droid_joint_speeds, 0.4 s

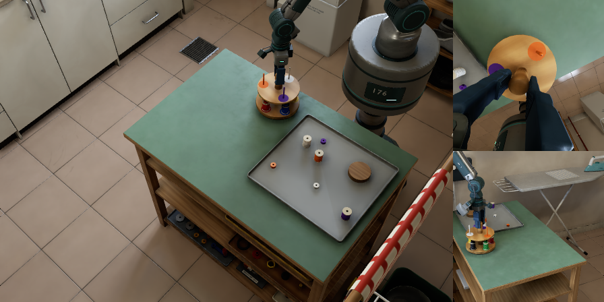R joints 61 28 118 0 34 -168, 256 -413 974, 0 1 -100, -96 -30 0, 33. Torso joints 247. Base. Camera 1568 -210 2331, -55 -18 -81, -26 96 -4

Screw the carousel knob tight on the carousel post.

[0.00, 0.00, -0.01, 0.00, 0.01, 0.01, 0.76, 0.000, 0.000, 0.000, 0.000]
